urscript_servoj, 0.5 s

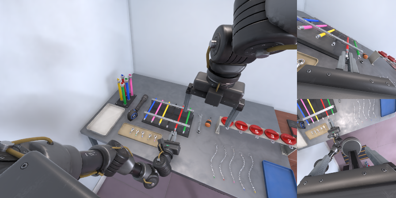R joints 142 -10 -130 99 -31 43 -156, 456 28 469, 0 0 -100, 0 -100 0, 110. L joints 35 8 -110 49 72 -42 -103, 618 145 74, 99 10 -9, 12 -96 27, 9. Torso joints 913. Camera 124 40 795, 64 35 -68, 48 -88 0
servoj([2.4825, -0.1827, -2.2732, 1.7295, -0.5431, 0.7588, -2.7190]) # right
rq_move(0) # right
servoj([0.6112, 0.1369, -1.9163, 0.8498, 1.2652, -0.7271, -1.7952]) # left
rq_move(235) # left
set_torso([0.913])

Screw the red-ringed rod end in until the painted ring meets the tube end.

servoj([2.4838, -0.1823, -2.2724, 1.7294, -0.5436, 0.7600, -2.7185]) # right
servoj([0.7393, 0.1121, -2.2845, 0.8413, 1.2748, -1.0200, -2.8106]) # left
rq_move(242) # left
